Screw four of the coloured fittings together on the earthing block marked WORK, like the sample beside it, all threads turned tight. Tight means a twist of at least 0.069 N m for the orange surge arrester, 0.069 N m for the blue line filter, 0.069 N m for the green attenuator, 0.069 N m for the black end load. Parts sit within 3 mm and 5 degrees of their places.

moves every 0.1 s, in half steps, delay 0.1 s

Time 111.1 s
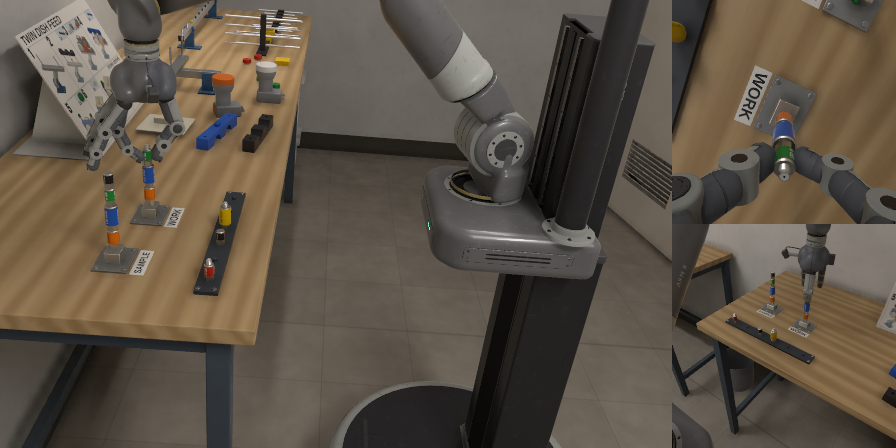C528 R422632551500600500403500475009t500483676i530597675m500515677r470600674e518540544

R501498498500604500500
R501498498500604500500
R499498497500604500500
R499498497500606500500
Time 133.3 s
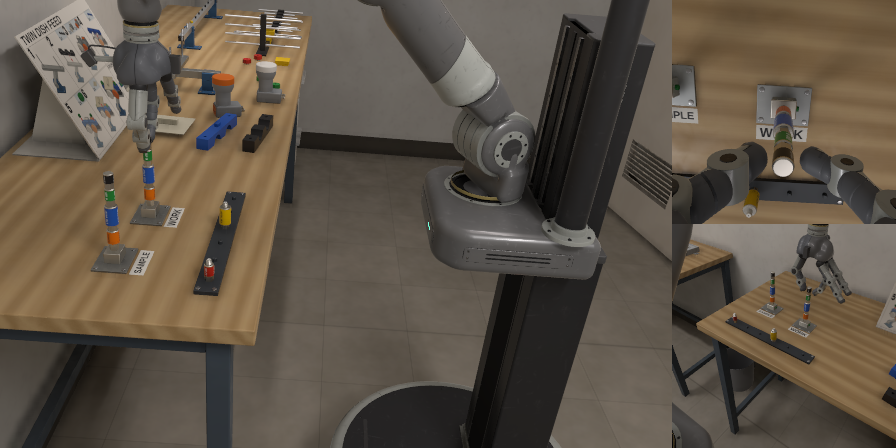C528 R422625551500600500490500599024t500475676i530624658m500522678r470625657e519540536

R500500500500396500500
R500500500500398500500i500501499
R500500500500398500500
R500500500500398500500
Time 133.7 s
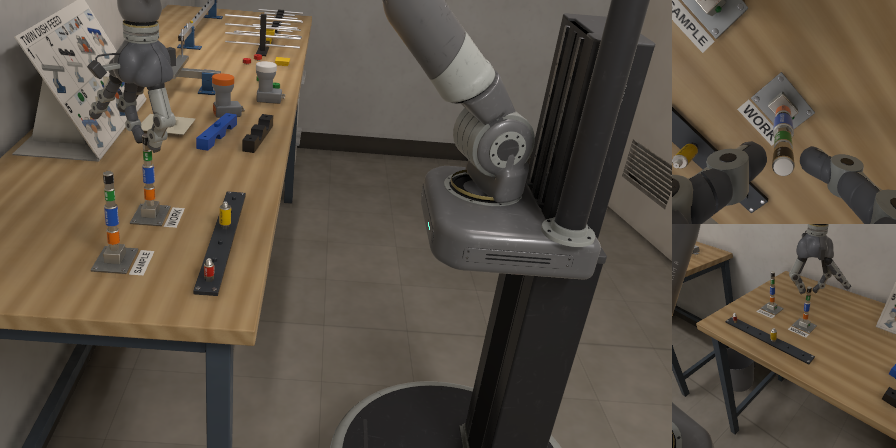C528 R422625551500600500421500562024t500474676i530624658m500522678r470625657e519539542

R502500501500398500500
R502500501500396500500i500502498
R500500500501396498500
R500500500501398498500
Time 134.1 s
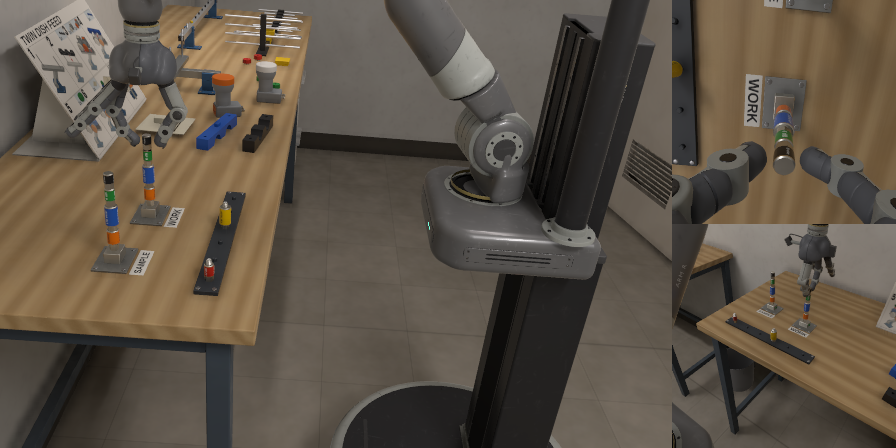C528 R422625551500600500401500487024t500474676i530623658m500522678r470625657e519538547

R500500500500398500500
R500498500500398500500
R500500500500398500500
R500502500500398500500
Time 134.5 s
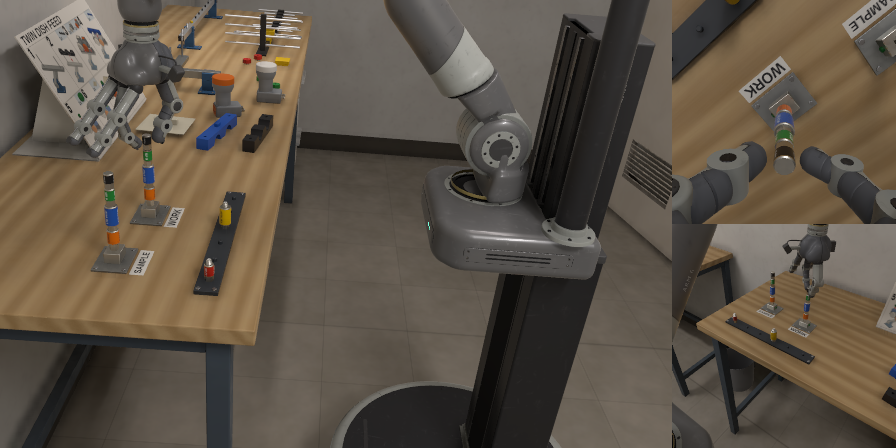C528 R422624551500600500440500420024t500475676i530623659m500522678r470625657e519538552

R501500503500396500500
R499498502500396500500
R500500500500398500500
R501500498500398500500e498502511
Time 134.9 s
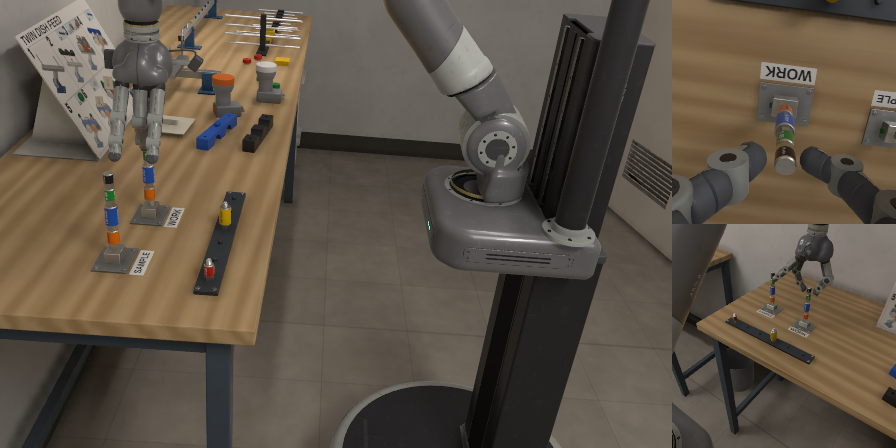C528 R422624552500600500516500401024t500475676i530623659m500522678r470625657e519538556

R500500500500400500500t500506500i500502498m500495500
R498500499500414500500
R499500502500434500500
R500500500500464500500t500506500m500495500
